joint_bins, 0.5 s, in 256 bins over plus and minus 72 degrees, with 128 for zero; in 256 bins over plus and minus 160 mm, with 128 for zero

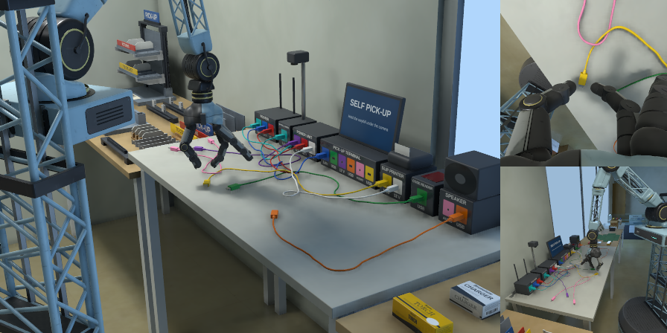R joints -4 45 -7 127 18 11 33, 538 -31 72, -5 -3 -100, 61 -79 0, 26, tips 0 -26 176, 30 123 159, 0 23 178, -30 125 157. Torso joints 634. Base. Camera -932 -1194 705, 78 53 -33, 55 -83 -4

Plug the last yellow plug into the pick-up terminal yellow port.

129 135 130 126 129 122 128 43 128 128 128 128 128 128 128 128 128 128 128 128 128 128 128 128
